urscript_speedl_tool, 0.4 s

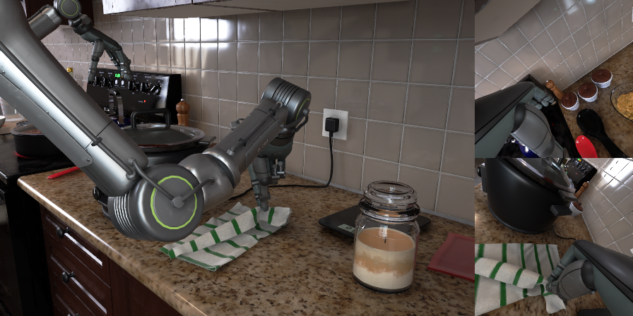R 55 329 854, 6 99 -10, -26 11 96, 0, tips 17 45 149, 20 60 149, 8 54 75, -12 51 67, -26 49 61. L -431 96 1428, 0 100 0, -74 0 -68, 114, tips 18 13 147, 25 -124 148, 5 -124 149, -15 -125 145, -33 -123 122. Camera 403, 0 26 97, 100 0 0

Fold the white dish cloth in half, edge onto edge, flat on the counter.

speedl(in_tool([0.018, 0.079, -0.004, -0.02, 0.11, -0.63]), a=5) # right
rq_move(254) # right
set_thumb([0.000, 0.000, 0.000]) # right
set_index([0.000, 0.000, 0.000]) # right
set_middle([0.000, 0.000, 0.000]) # right
set_ring([0.000, 0.000, 0.000]) # right
set_little([0.000, 0.000, 0.000]) # right
speedl(in_tool([0.000, 0.000, 0.000, 0.00, 0.00, 0.00]), a=5) # left
rq_move(0) # left
set_thumb([0.000, 0.000, 0.000]) # left
set_index([0.000, 0.000, 0.000]) # left
set_middle([0.000, 0.000, 0.000]) # left
set_ring([0.000, 0.000, 0.000]) # left
set_little([0.000, 0.000, 0.000]) # left
